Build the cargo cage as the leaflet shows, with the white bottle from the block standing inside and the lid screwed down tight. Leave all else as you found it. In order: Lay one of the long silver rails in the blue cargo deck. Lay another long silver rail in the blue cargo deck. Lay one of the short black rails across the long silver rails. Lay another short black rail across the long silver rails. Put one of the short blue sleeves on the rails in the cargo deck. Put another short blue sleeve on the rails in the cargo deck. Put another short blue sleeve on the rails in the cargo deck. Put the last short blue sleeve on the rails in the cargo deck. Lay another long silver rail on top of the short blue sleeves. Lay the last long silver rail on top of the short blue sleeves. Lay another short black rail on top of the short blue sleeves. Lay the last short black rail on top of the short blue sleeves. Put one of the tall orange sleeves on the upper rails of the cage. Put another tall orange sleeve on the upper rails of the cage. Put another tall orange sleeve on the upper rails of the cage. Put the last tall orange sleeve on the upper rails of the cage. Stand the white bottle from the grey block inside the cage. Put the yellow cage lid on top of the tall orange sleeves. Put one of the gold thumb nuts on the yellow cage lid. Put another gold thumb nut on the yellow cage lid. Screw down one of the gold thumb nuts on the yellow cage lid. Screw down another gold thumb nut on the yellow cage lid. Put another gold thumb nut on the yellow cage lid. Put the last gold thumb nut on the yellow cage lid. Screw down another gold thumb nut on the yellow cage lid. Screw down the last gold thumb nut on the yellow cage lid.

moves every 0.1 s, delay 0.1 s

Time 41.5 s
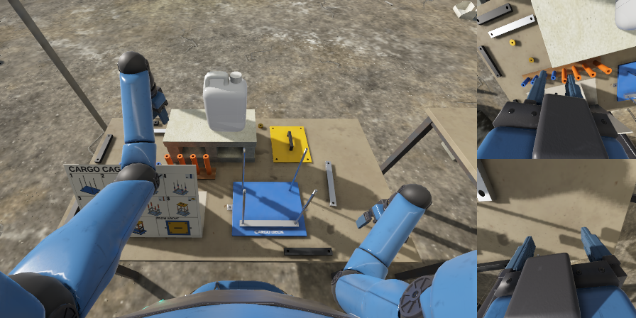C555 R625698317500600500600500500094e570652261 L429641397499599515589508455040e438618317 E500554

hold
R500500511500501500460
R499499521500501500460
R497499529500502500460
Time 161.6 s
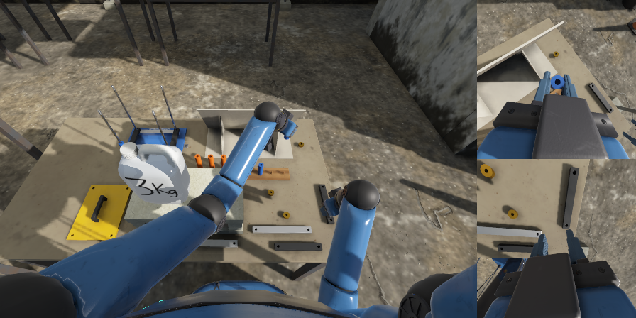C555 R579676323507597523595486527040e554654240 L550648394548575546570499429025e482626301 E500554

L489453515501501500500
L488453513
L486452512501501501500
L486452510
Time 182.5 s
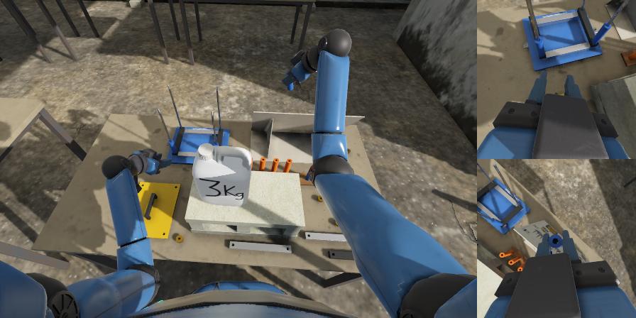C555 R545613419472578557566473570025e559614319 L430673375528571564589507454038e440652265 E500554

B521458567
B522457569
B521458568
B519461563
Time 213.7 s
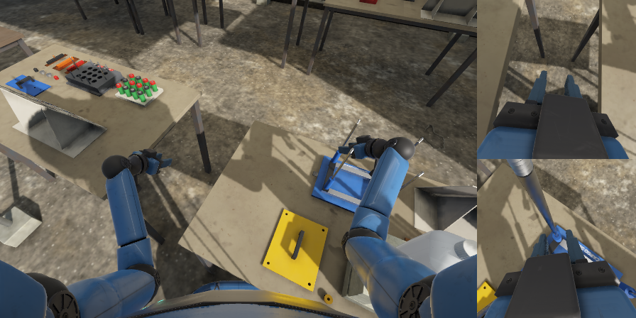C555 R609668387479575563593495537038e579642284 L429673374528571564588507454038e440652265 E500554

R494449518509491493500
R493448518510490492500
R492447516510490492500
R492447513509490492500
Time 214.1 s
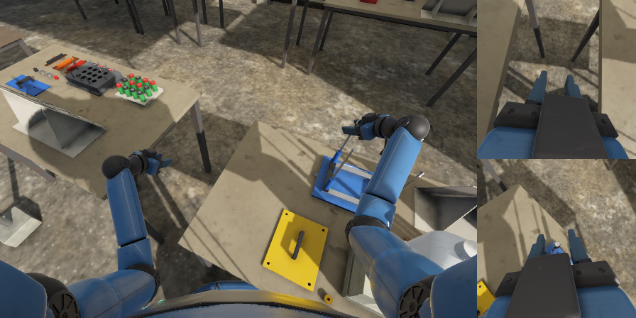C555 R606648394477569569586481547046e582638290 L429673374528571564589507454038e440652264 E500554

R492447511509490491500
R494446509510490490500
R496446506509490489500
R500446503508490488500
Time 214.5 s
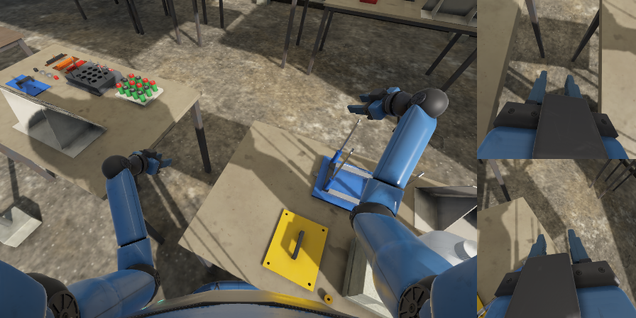C555 R603621400476561575573460556046e585632297 L429673374528571564589507454038e440652264 E500554

R504448500508490487500
R511451497507491485500
R518454494505493484500
R527459490503494484500
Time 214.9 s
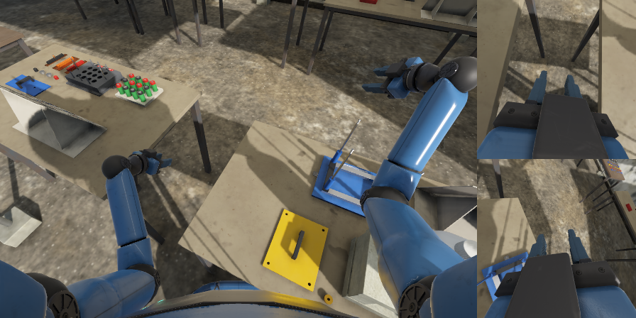C555 R605602400477558578556442559046e590623304 L429673374528571564589507454038e440652264 E500554

R535464487501495483500
R542471485498496483500
R545477483496497484500
R548481480495499485500
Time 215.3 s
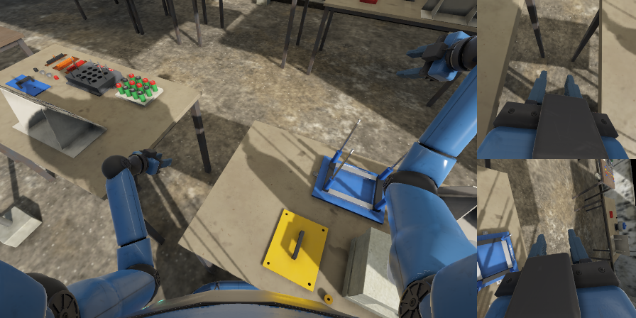C555 R622584393487563577532429563046e599612308 L429673374528571564588507454038e440652264 E500554

R549484479495499486500
R548486477494499487500
R548488475494500488500
R548489473493500488500
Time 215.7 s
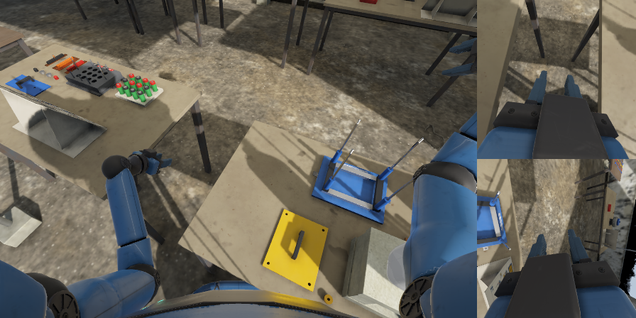C555 R644578384499570571516430570046e610601307 L429673374528571564588507454038e440652264 E500554

R547489472493500489500
R545490470493500490500
R544490468493500490500
R543490466494500490500
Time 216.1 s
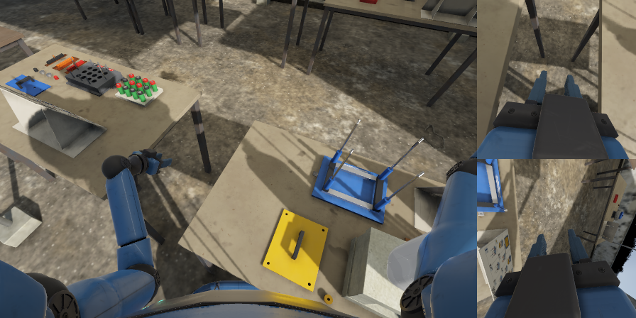C555 R664573371511577563505436577046e620592302 L429673374528571564588507454038e440652264 E500554

R542490465494500491500
R540491464495501491500
R539492462495501492500
R537493460496502493500
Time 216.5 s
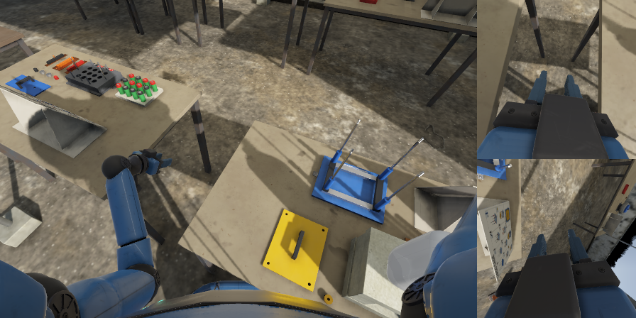C555 R682569355522579557496443582046e628586295 L429673374528571564588507454038e440652264 E500554

R535494458496502493500
R533496457496503494500
R531497455496504495500
R529499453497504495500
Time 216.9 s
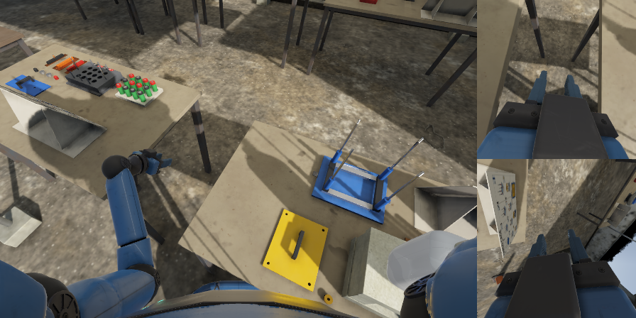C555 R698567337531580551494448585046e634583286 L429673374528571564588507454038e440652264 E500554

R527501453497504496500
R525503452497505497500
R523503450497506497500
R520505449498506498500
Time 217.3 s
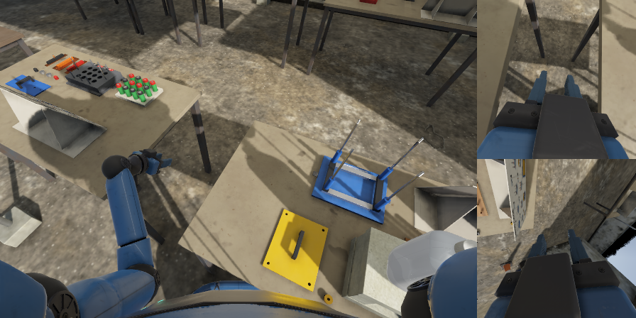C555 R710568315539580545497452588046e639583275 L429673374528571564588507454038e440652264 E500554

R518507449498506498500
R516508449498506499500
R514509449498507499500
R512511448498507499500
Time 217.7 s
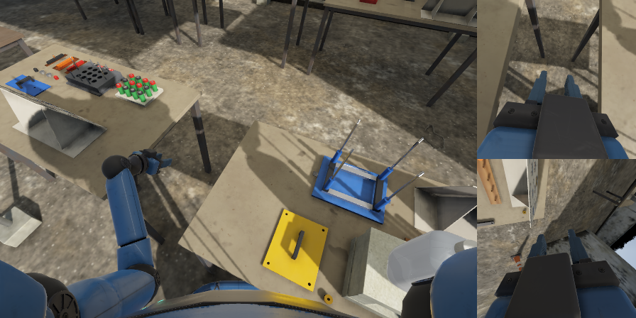C555 R717571293545581539505455589046e642585262 L429673374528571564588507454038e440652264 E500554

R510513448498507500500
R507514448499508500500
R505515448499508500500
R503516448498508500500
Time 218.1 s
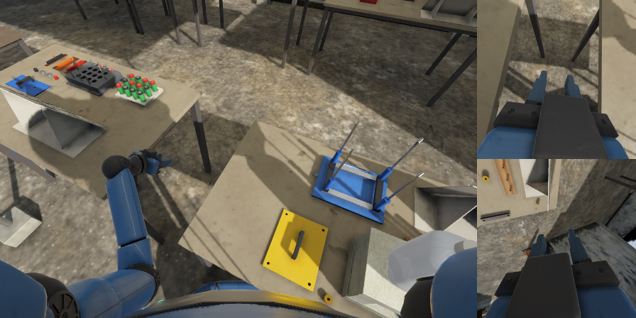C555 R721577270549581532515457589046e642590250 L429673374528571564588507454038e440652264 E500554

R500518448498508501500
R497521449499508501500
R495522451499508501500
R493524453499508502500
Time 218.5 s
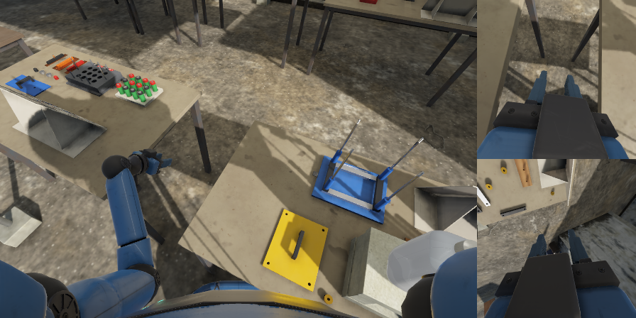C555 R721586247552582524526459587046e639597239 L429673374528571564588507454038e440652264 E500554

R491527454499508502500
R487531457498507503500
R484534463498507503500
R482540475498505504500
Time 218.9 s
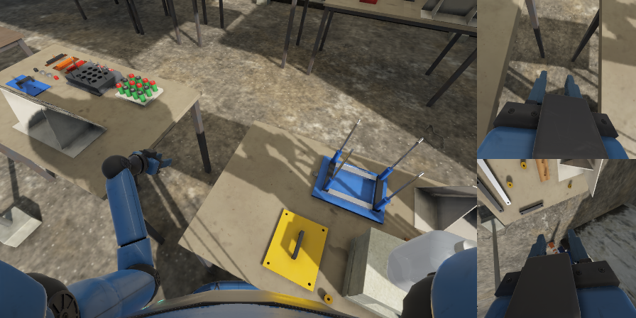C555 R716598228551584516537461585046e634606230 L429673374528571564588507454038e440652264 E500554

R479546486497503505500
R477548492496502506500
R476548495496502506500
R474547495495501506500
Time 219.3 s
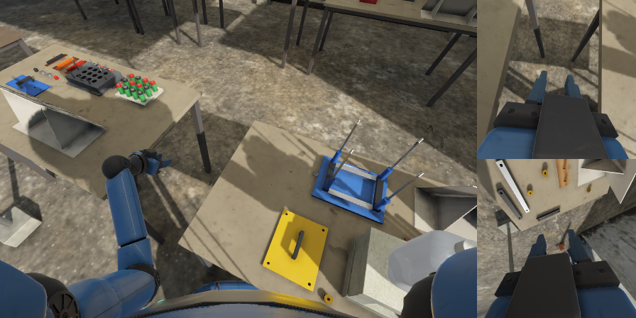C555 R707619221545589510544468584046e625620228 L429673374528571564589507454038e440652264 E500554

R471547494495500506500
R470545494495501506500
R470543493494501505500
R472540495493500504500
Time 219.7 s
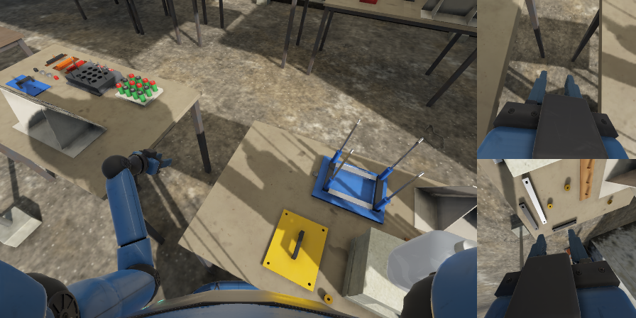C555 R694639219538593502547479586046e612633231 L429673374528571564589507454038e440652264 E500554

R475536497493499503500
R480528501494498502500
R485520504495498501500
R492511504
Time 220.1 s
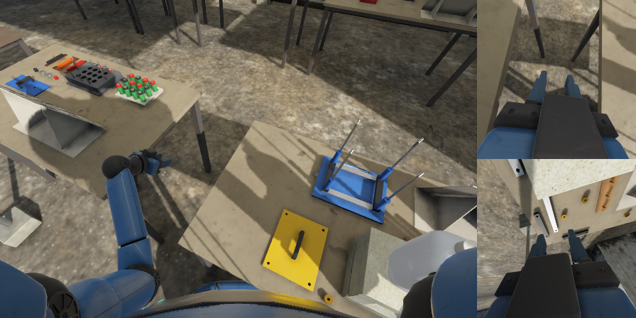C555 R684653218534594494546489588046e600642235 L429673374528571564589507454038e440652264 E500554

R498503501499499501500
hold
R500500500500500500500
hold
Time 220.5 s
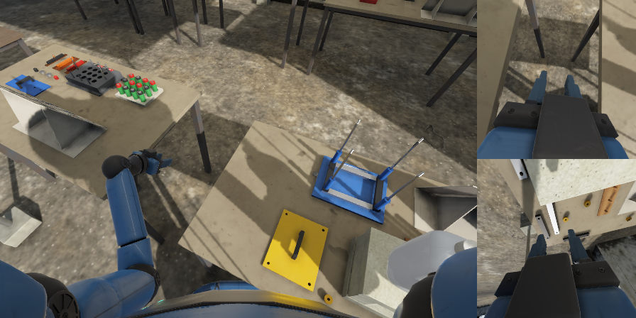C555 R683655219534594493545491589046e597644236 L429673374528571564588507454038e440652264 E500554

B500499500
B498495500
B494488500
B491479500
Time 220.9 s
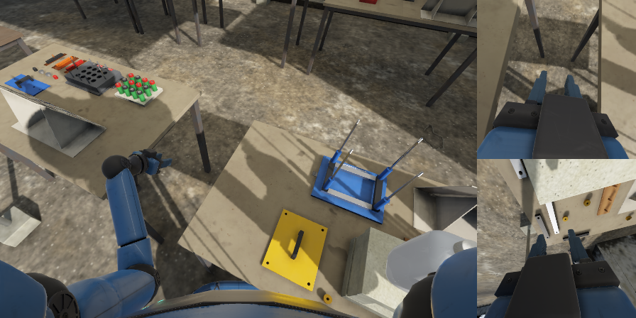C555 R683655219534594493545491589046e597644236 L430673374528571564589507454038e440652264 E500554

B488471500
B485466500
B483462499
B483461499
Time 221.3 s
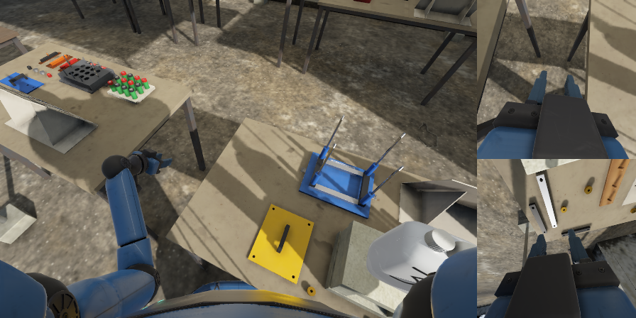C555 R683655219534594493545491589046e595644237 L429673374528571564588507454038e438652265 E500554

B483462500
B484464500
B486468500
B489475500
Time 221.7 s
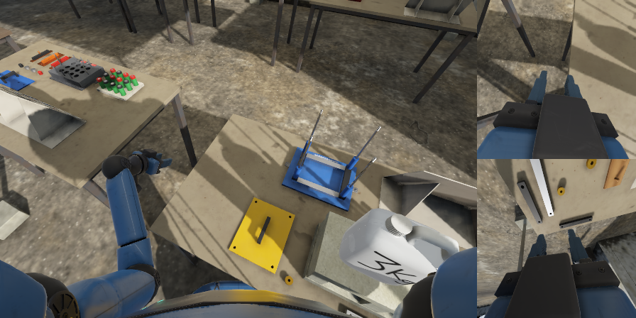C555 R683655219534594493545490589046e595644237 L429673374528571564589507454038e438652265 E500554

B493483500
B497491500
hold
hold
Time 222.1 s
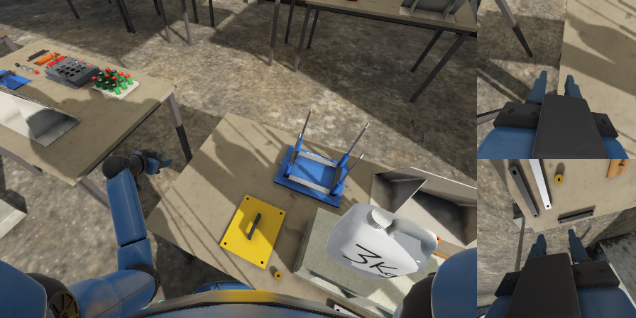C555 R682656219534594493545491589046e596644237 L429672375528571564589507454038e439652265 E500554

hold
hold
hold
hold
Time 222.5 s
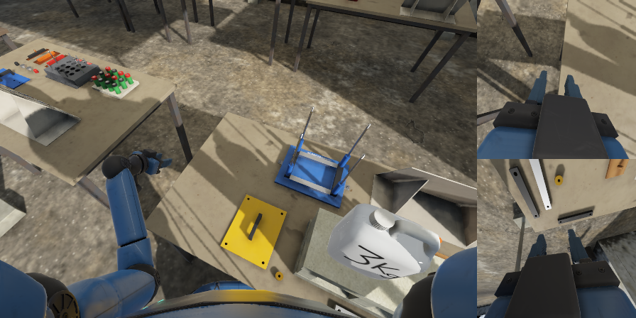C555 R683655219534594493545490589046e597644236 L429673374528571564589507454038e440652264 E500554

hold
hold
R495508502501500502500
R491519504501500505500
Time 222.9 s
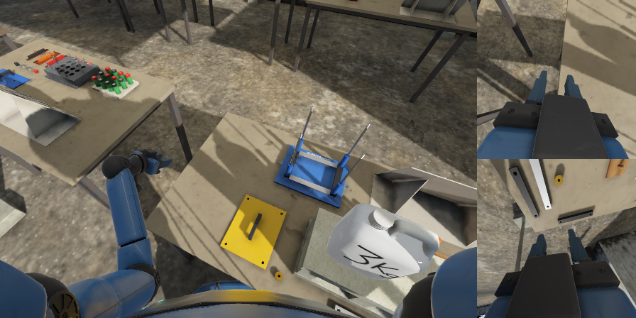C555 R683655219534594493545490589046e597644236 L429673374528571564589507454038e440652264 E500554

R488526505501499507500
R485530506502499509500
R481534508502499510500
R478536509502499510500
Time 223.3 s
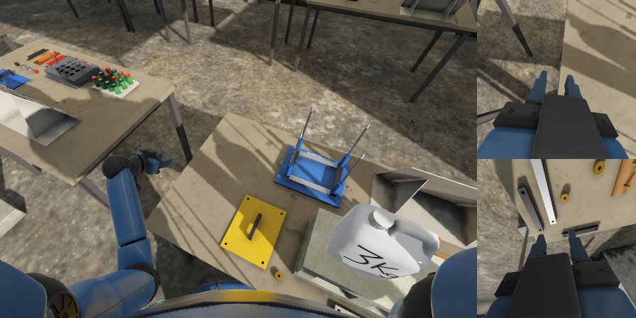C555 R676668221522597496545494589046e593645237 L429673374528571564588507454038e440652264 E500554

R478534508502499510500
R479530507502499509500
R481525506501499508500
R483521505501499507500
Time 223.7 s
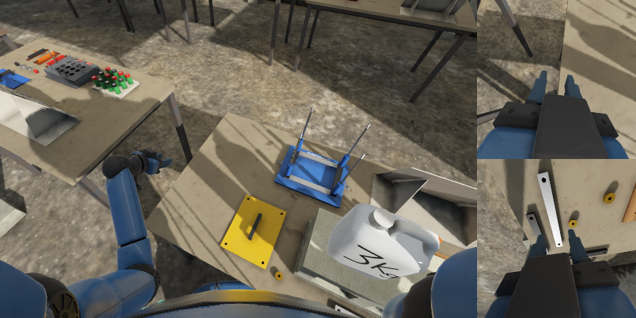C555 R667682225508600498544498590046e588648239 L429673374528571564589507454038e440652264 E500554

R487516504501500505500
R490512503501500504500
R493508502
R496504501500500501500
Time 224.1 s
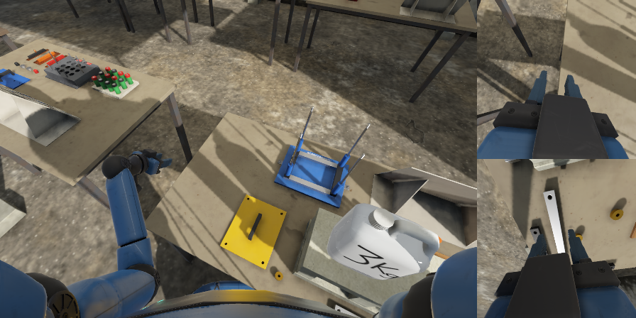C555 R662689227501600500544500590046e585649240 L429673374528571564589507454038e440652264 E500554

R499501501500500501500
hold
R500500500
hold
hold
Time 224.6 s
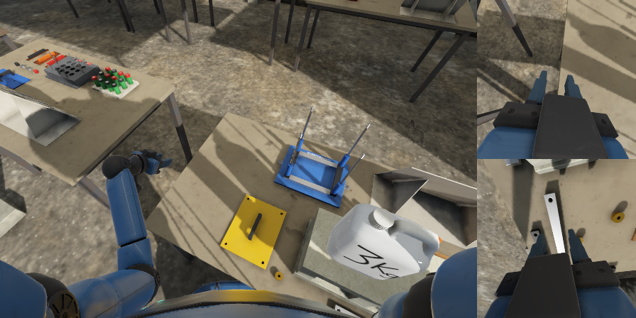C555 R661690227500600500544500590046e584649240 L429673374528571564589507454038e440652264 E500554

hold
R500505500
R499512499
R499517499
R499520499
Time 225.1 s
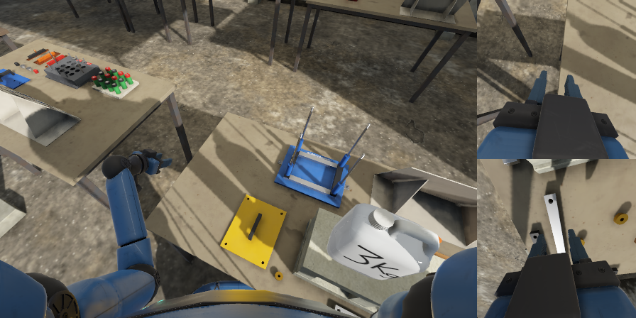C555 R661693227500600500544500590046e584650240 L429673374528571564589507454038e440652264 E500554

R499522500
R499522500
R500519500
R500515500
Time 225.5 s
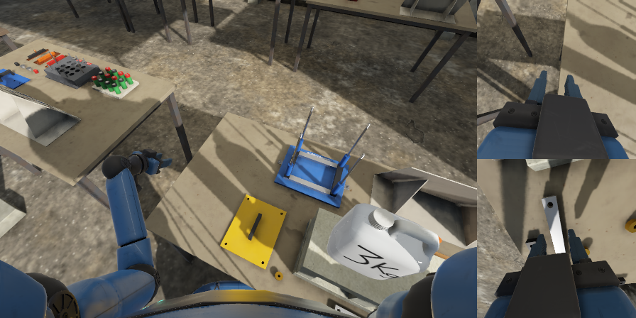C555 R660703227500600500544500590046e582650240 L429673374528571564588507454038e440652264 E500554

R500510500
R500506500
R500503500
hold
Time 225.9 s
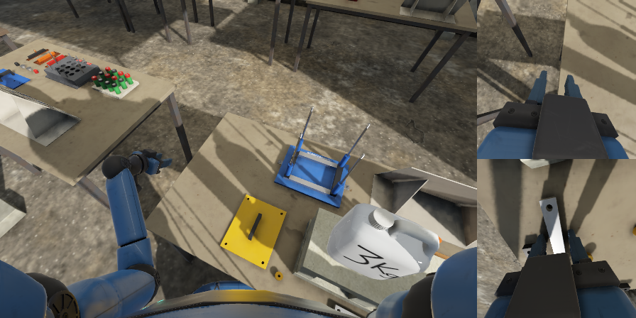C555 R661707227500600500544500590046e582650240 L429673374528571564588507454038e440652264 E500554

hold
R500499500500500500460
R500499500500500500460
R500500500500500500460
hold
R500500500501500500460
hold
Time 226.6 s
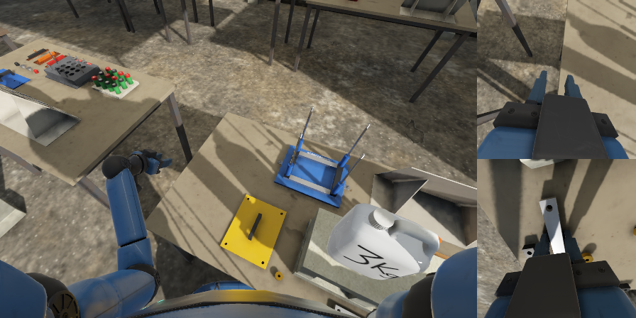C555 R660707227500600500544500590026e582650240 L429673374528571564589507454038e440652264 E500554

R500499499500500500500
hold
hold
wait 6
R500497500 L500499500
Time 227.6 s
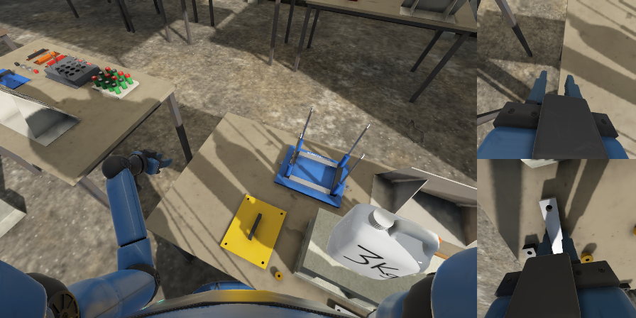C555 R660707226500600500544500590024e582650240 L429673374528571564589507454038e440652264 E500554

R500494500e500495500 L500495500e500495500
R500489500e500489500 L500489500e500489500
R500484500e499484500 L500484500e500484500
R500479500e499481500 L499481500e500481500
